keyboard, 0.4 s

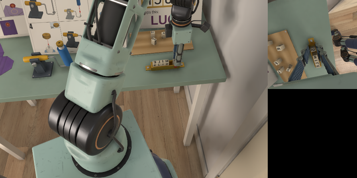R 114 695 619, 0 100 0, 6 0 -100, 26. Base. Camera 1560, -7 82 57, 100 8 0

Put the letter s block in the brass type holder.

> f2 x14
